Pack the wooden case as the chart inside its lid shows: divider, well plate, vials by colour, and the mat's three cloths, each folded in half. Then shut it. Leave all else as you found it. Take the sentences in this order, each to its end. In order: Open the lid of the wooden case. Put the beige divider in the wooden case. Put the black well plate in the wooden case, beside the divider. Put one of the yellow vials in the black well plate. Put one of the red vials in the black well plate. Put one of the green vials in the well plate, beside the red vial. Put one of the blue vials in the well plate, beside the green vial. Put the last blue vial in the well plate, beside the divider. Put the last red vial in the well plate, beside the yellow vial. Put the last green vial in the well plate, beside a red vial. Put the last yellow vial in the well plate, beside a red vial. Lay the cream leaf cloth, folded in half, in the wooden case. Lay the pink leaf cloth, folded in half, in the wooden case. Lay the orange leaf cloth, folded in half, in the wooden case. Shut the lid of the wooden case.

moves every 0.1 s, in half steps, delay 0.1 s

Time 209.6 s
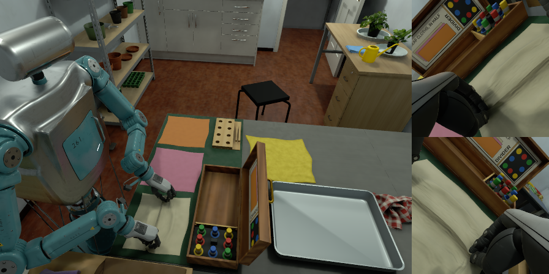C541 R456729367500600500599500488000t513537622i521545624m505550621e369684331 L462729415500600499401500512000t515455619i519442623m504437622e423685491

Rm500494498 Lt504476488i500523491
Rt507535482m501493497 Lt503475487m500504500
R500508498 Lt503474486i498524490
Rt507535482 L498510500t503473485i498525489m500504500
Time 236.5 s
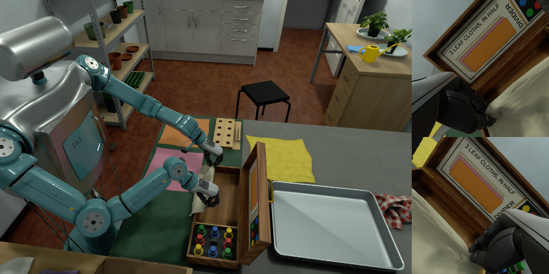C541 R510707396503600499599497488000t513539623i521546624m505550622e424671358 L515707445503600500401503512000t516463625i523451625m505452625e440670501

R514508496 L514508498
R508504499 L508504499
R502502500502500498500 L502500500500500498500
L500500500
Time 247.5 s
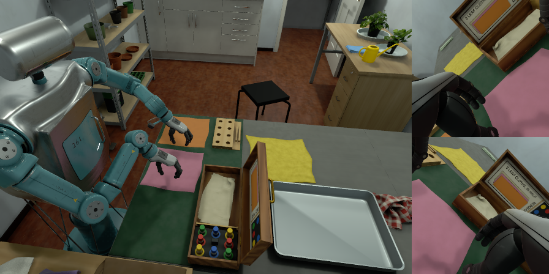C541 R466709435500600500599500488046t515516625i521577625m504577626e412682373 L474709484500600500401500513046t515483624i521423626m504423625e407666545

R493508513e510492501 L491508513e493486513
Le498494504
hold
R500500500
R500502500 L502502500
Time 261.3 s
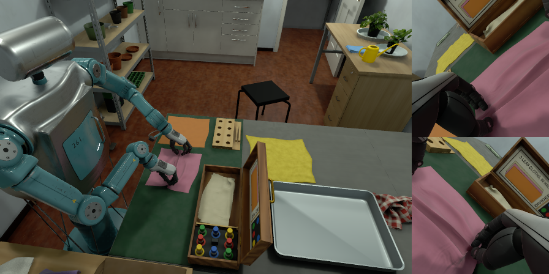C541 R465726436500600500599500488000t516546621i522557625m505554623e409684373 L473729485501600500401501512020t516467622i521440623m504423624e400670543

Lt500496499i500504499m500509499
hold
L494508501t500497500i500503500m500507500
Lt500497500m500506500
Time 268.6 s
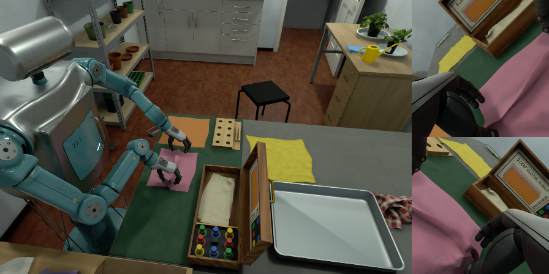C541 R466722436500600500599500488044t515518624i521577625m504576625e410684373 L472723485500600500401500513050t515485625i521420626m504421626e401669545

R502504500 L500508500
R500506500 L500506500
R500508500 L500504500
R500508500 L500506500
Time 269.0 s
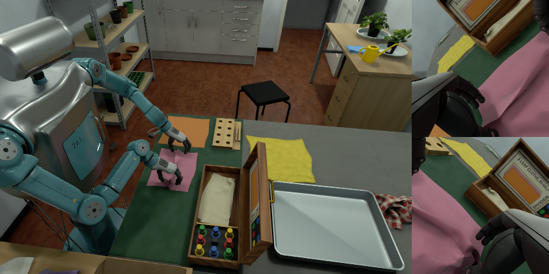C541 R466724436500600500599500488050t515514624i521579625m504579625e410684373 L472725485500600500401500513050t515485625i521420626m504421626e401669544

R500508500 L500506500
R500510500 L500506500
R500512500 L500506500
R502512500 L500508500
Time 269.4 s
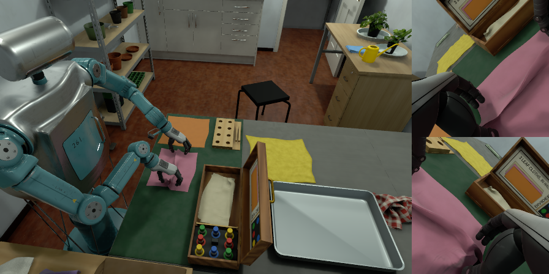C541 R466726436500600500599500488050t515514624i521579625m504579625e409684373 L472726485500600500401500513050t515485625i521420626m504421626e401670544

R502510500 L500506500
R500508500 L500506500
R500506500 L500506500
hold
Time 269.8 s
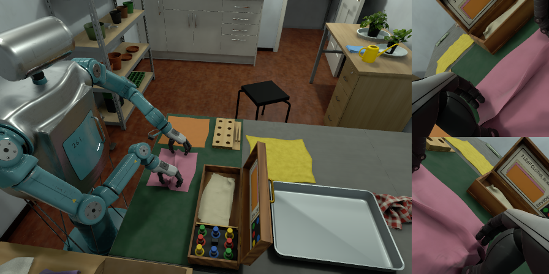C541 R467728436500600500599500488050t515514624i521579625m504579625e409684373 L472727485500600500401500513050t515485625i521420626m504421626e401670544

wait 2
L500502500
R500504500 L500504500
R500506500 L500506500
R500506500 L500506500
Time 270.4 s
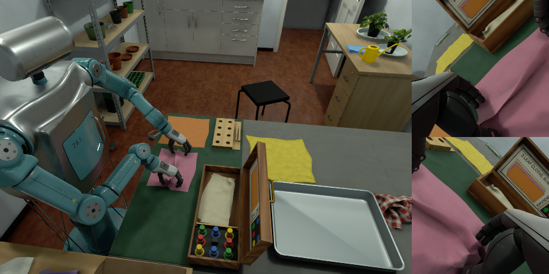C541 R467728436500600500599500488050t515514624i521579625m504579625e409684373 L472728485500600500401500513050t515485625i521420626m504421626e400670543

R500506500 L500506500
R500508500 L498508500
hold
Rt501501500 Lm501499500
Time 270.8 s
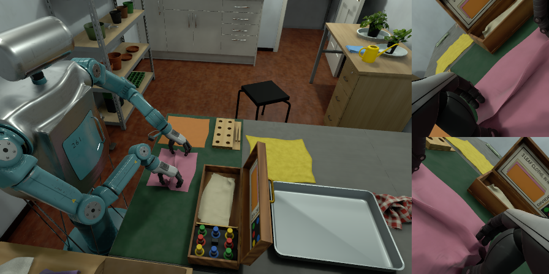C541 R467729436500600500599500488050t514514624i521579625m504579625e408684373 L472729485500600500401500513050t515485625i521421626m504421625e400671543

Rm500501500
hold
Lt501500500
Rt502501500 Li501501500
Lt501501499
R502506500t502495500i500506500m499507500 L500506500t501507499i501495499m500494500
R504506500t502488500i500514500m499515500 L504506500t501514499i500487499m500486499
R508506499t502481500i500521499m499521500 L506506497t501516500i500481499m500480499
R506506499t502480499i500518498m500519499 L508506499t500513500i500481499m500480500
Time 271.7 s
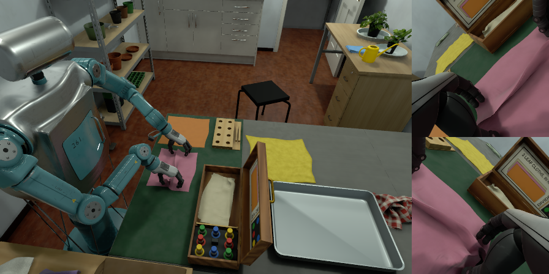C541 R467729436500600500599500488058t515512624i521585626m504585625e409684374 L472729485500600500401500512059t515491624i521417625m504417625e400671543

R506506497t502482498i500505499m500514499 L508504499t500509500i500486499m500485500
R506506497t501488498i500497501 L508504499t500507499i500499500m500490500
R508504497t500497499m501503500 L508506499i500506501
R508504499t499511502i500493502m501496501 L508506499t500494501i500507502m500501501
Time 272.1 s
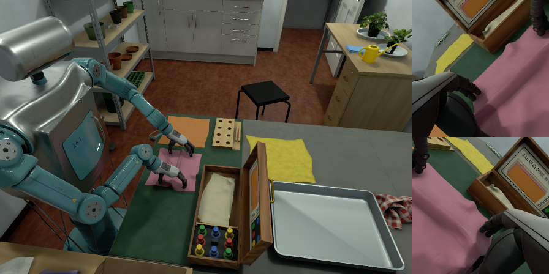C541 R468729436500600500599500488094t517492623i521599625m503602624e409684374 L474729485500600500401500513091t516505624i521398624m504400624e401671542

R508506499t499519502i500491501m501492501 L508506501t500486502i500508502m500506501
R508506499t499522502i500489501m500492501 L508506501t500480502i499510502m500508501
R506508499t500518501 L508506501
R506508497t500513500i500495500m500495500
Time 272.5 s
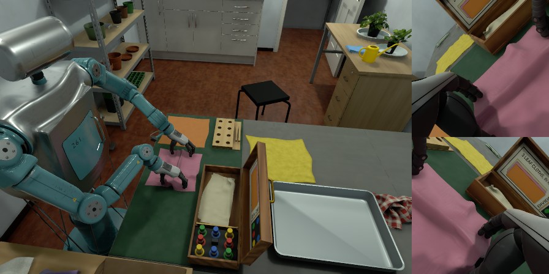C541 R470729436501600500599499488078t515501625i521590626m504597625e410683374 L475729484501600500401501513077t515498625i521408626m505405625e402671542

R504508498t500507500i500499500 Lt500493500i500503500
R504506498t500504500 L502508502t500497500i500500499m500501500
Rt500503500i500500499m500498500 Lt500500499i500499499
Rt500501500i500501499
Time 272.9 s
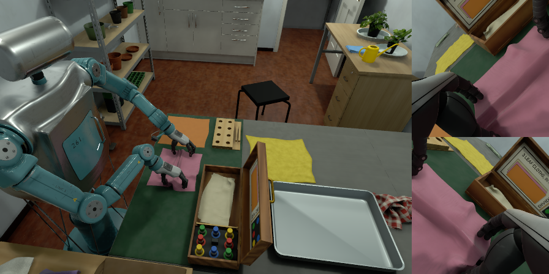C541 R470728436500600500599500488070t515506625i521587626m504593625e410683374 L476729484500600500401500513069t515493625i521410627m505408625e403672541

L500506500
Lm500502500
Rt500501500i500501500 Lt500499500i500500499
hold
Rt500501500 Lt500499500
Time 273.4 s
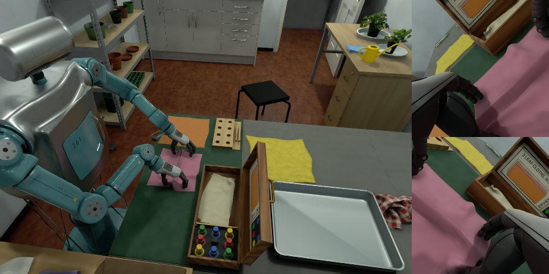C541 R471729436500600500599500488071t515504625i521588625m504593625e410683374 L476729484501600500401500513070t515494624i521411626m505408625e403672541

Rt500499500i500502500m500501500 Lt500501500i500498500m500500501
Rt500493500i500508501m500506501 L498506502t500508501i500492501m500494501
R498506498t500486499i500513500m500512501 Lt500515500i500486500m500488501
Rt500484498i500513498m500513500 Lt500516498i500487499m499485500
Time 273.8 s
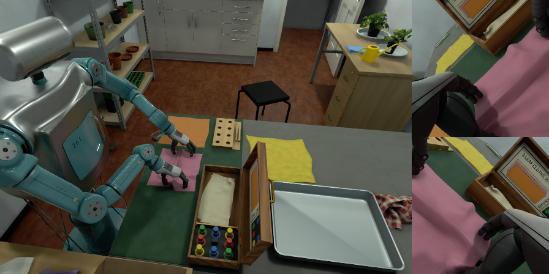C541 R471729436500600500599500488078t515502625i521595626m504594625e410683374 L476729484501600500401501513077t515498625i521404626m505408625e403672541

Rt500487498i500508498m500514500 Lt500514497m499484499
Rm500514499 Lt500507498m499484499
Rt500498500m500513499 L502506500t500502500m499486499
Rm501511498 Lm500488498
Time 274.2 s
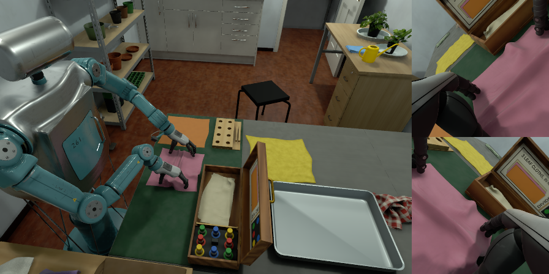C541 R470729436501600500599499488096t515487622i521605624m504604626e410683374 L476729485501600500401501513096t515514622i521394624m504396626e402672541

Lm500491498
Lt500499500
Rt500501501 Lm500497500
R502504500m500501500 Lm500499500
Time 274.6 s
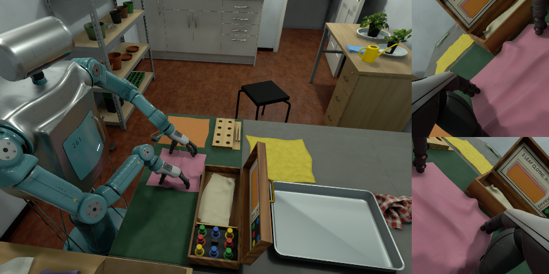C541 R470729436501600500599499488096t515486622i521606624m505611624e410684374 L476729484500600500401500513096t515513623i521394624m504388624e402672541

Rt500502501m500500501 L500504500m500501500
R500506500m500499501 Lm500502500
Rm500498501 Lm500503501
Rm500498501 L500506500m500504501
R498504500m500497501 L498506500m500505501
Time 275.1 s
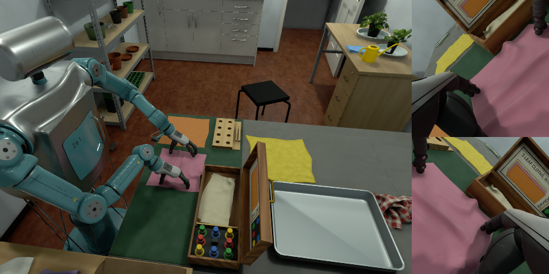C541 R470729436501600500599499488096t515487623i521606624m504611625e410684374 L476729484501600500401501513096t515513623i521394624m504389624e402672541

Rm500496501 Lm500505502
R498506500m500495501 Lm500506502
Rm500494501 Lt500499500m500507502
Rm500493501 L496506500m500508502
Rt501502501 Lm501509502
Rm500492501 Lt500498500
Rm500492501 Lt501498501m501510502
Rm500492501 Lt501497501m501511502
Rm500492501 Lt501497501
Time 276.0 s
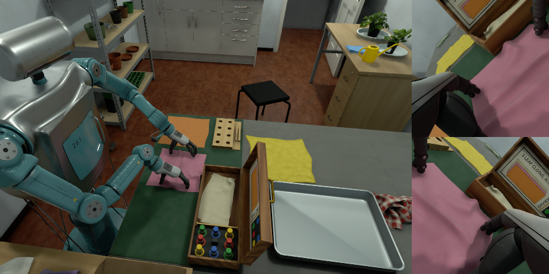C541 R470729436501600500599499488096t515488623i521606624m504608625e410684374 L476729484501600500401501513096t515511623i521394624m504391625e402672541

Lt501496500m500511501
Lt501496500
Rm500493502 Lm500510501
Lt500499500
Lt500499501
Lm500508502
R496508498
Lt499500500
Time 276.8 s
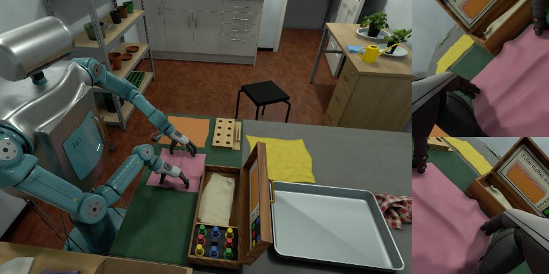C541 R470729436501600500599499488096t515488623i521606624m504606625e410684374 L476729484501600500401501513096t516508623i521394624m504395625e402672541

hold
Rt500501500
Lm500507501
Lm500506501
hold
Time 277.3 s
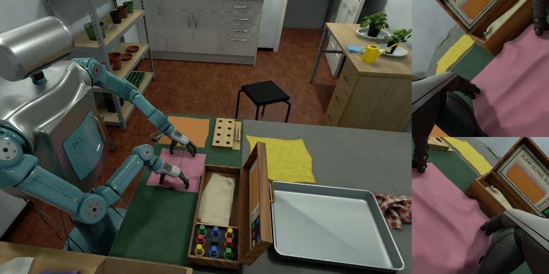C541 R470729436502600500599498488096t516488623i521606624m504607625e410684374 L476729484501600500401501513096t516507623i521394624m504395625e402672541

hold
Rt500502501
Lm501505501
Rt499503501
Rt499503500
Lm500504501
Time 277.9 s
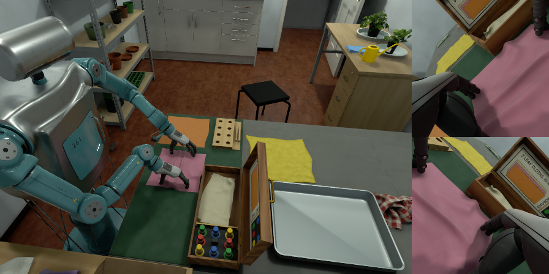C541 R470729436502600500599498488096t516488623i521606624m504607625e410684374 L476729484501600500401501513096t516507623i521394624m504395625e402672541

hold
Rm500493502
Rt500502500
hold
Rm500492501 Lm500503501
Rt500502500
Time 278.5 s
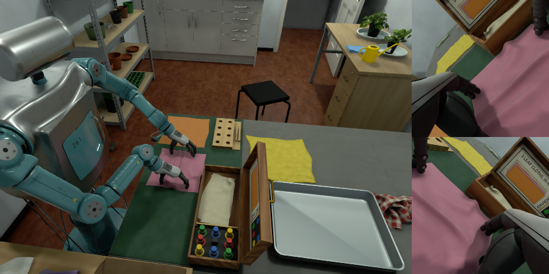C541 R470729436502600500599498488096t515492623i521606624m504606626e410684374 L476729484501600500401501513096t516507624i521394624m504395626e402672541

hold
hold
Rt501501501
Rt501502501
Rt501502501m500493501 Lm501502500
Rt501501500
hold
hold
hold
Lm500502501
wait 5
Rm500494500
hold
Lm500501501
hold
hold
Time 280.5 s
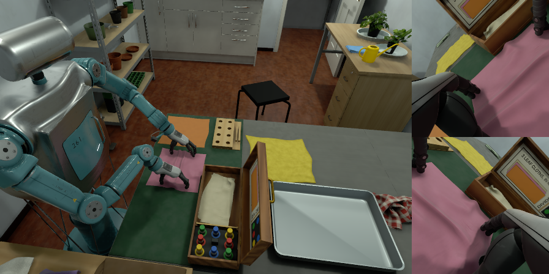C541 R470729436501600500599499488096t516492623i521606624m504606625e410684374 L476729484501600500401501512096t516507624i521394624m504394625e402672541

Rm500495501
hold
Rm499495502
hold
hold
R498508500 L498508502
hold
hold
hold
Rm500496501
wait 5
Rt501500500m500497501
Lm500501500
hold
Rt502501500m501497501
hold
Rt501500500
hold
hold
hold
Rm500498500 Lm499501501
Rt500503502i500499500m500497500 Lt499498501i500503501m499503501
R498504500501500506500t499513502i500494501m500493500 L498506502t499489501i500511501m500508500
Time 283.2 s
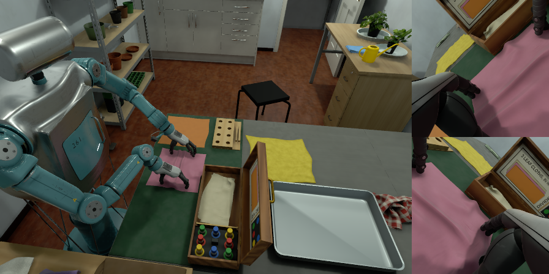C541 R470729436502600500599498488096t516492623i521606624m504606625e410684374 L476729484501600500401501513096t516507624i521394624m504394625e402672541

R498500500499502506500t499517501i500489501m500488500e510494499 L496502502499498506500t499485501i500515501m500512500
R498498500t499513500i500486500m500487500e516490496 L498496502t500487500i500512500m500513500
R498494500t499510499i500488500m500487500e515490494 L498494500t500489500i500512500m500513501
R498490500t500510500i500488500m500487500e509494495 L498490500t500489500i500512500m500513501
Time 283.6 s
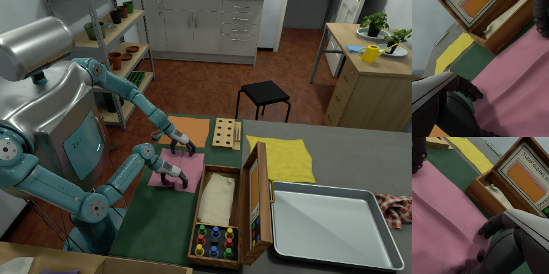C541 R470728436499600499599501487071t515507624i521591625m504595625e411683374 L475728485499600499401499512071t515493625i521410625m504404625e402671542

R498488502t500505500i500488500m500488500e506496497 L500490500i500512500m500512500
R498492502t500504500i500495500m500488500 L502492500i500505500m500512500
R498496500t500502500i500495500m500495500 Lt500497500i500504500m500507500
Rt500499500i500499500m500499500 L500498500t500496500i500503500m500500499
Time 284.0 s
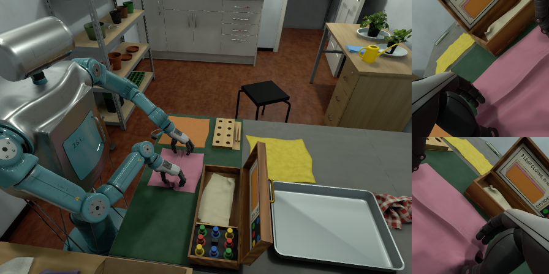C541 R469726436499600500599501487050t515515624i521580625m504580625e413682373 L475727485498600499401499512048t515484625i521422625m504420625e403671542

R498500500t500505500i500495500m500499500 Lt500502500i500501500m500501500
Rt500501500i500499500m500498500 Lt500499500i500501500m500502500
Rt500505500i500496500 Lt501493499i500505499m500505500
Rt500499500i500501500 Lt500499500i500501500m500502500
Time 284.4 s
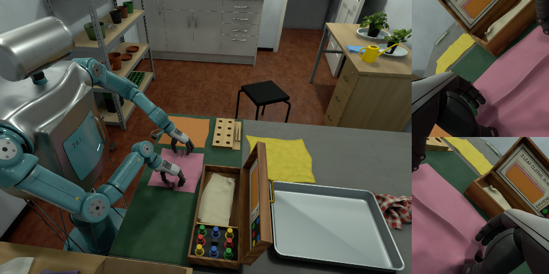C541 R469726436499600499599501487045t515517624i521577625m504578625e413682373 L475726485498600499401499512045t515482625i521424625m504422625e403671542

R498500502 Li500499500m500502500
hold
hold
R498500500
hold
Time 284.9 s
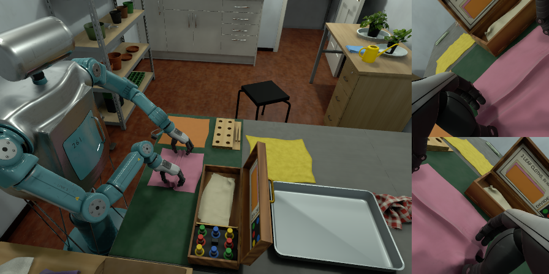C541 R469726436499600499599501487046t515516624i521577625m504578625e413682373 L475726485498600500401499512042t515482625i521424625m504424625e403671542

R498502500
hold
R498500500
hold
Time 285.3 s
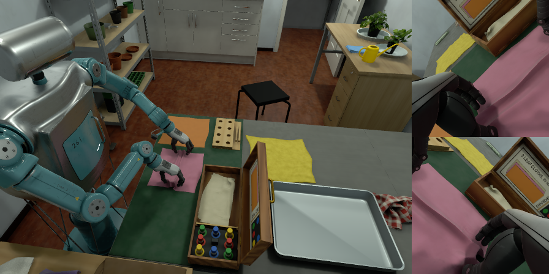C541 R469726437499600499599501487046t515516624i521577625m504578625e413682373 L475726485498600500401498512042t515482625i521424625m504424625e403671542

R498500500
hold
hold
R500504502502500498500 L498504500502500496500
R500508502502498496500 L498506500501502494500
